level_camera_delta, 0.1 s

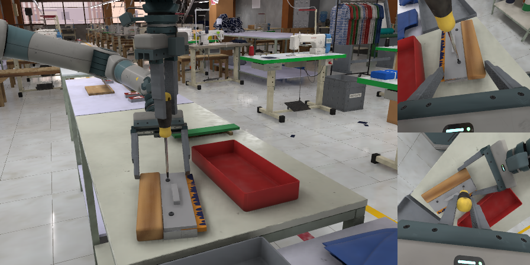R -76 194 748, 0 100 0, 51 0 86, 31. L -96 353 779, 10 64 -76, -99 1 -13, 111. Base. Camera 389, -1 31 95, 100 2 0

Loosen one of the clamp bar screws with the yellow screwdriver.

R498503498500559500469 L500500500500500500496
